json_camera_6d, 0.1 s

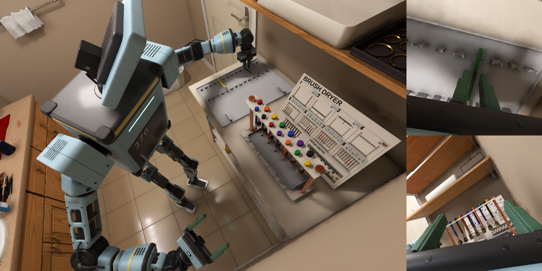R 34 311 621, 67 -70 -26, 66 71 -25, 99. L 288 -450 1268, 20 54 82, 88 -46 9, 18. Base. Camera 906, -20 -53 -82
{"right": {"position": [0.034, 0.311, 0.621], "rotation": [-0.356, 0.006, -0.935, 0.656, 0.714, -0.245], "gripper": 0.099}, "left": {"position": [0.288, -0.450, 1.268], "rotation": [-0.425, -0.705, 0.568, 0.883, -0.461, 0.088], "gripper": 0.018}, "base": [0.000, 0.000, 0.000]}

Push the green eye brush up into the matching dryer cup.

{"right": {"position": [0.034, 0.311, 0.621], "rotation": [-0.356, 0.006, -0.935, 0.656, 0.714, -0.245], "gripper": 0.100}, "left": {"position": [0.292, -0.440, 1.282], "rotation": [-0.422, -0.707, 0.567, 0.883, -0.462, 0.080], "gripper": 0.018}, "base": [0.000, 0.000, 0.000]}
